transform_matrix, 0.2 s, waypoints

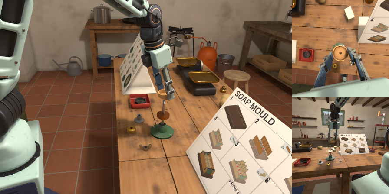R 544 84 210, 29 1 -96, 8 -100 1, 55. Camera 180 -560 577, 36 80 -47, 92 -39 3
matrix: 0.953 0.078 0.293 0.544 0.077 -0.997 0.014 0.084 0.293 0.010 -0.956 0.210; gripper: 0.055

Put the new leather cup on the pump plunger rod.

matrix: 0.950 0.107 0.295 0.551 0.101 -0.994 0.035 0.104 0.297 -0.003 -0.955 0.199; gripper: 0.046
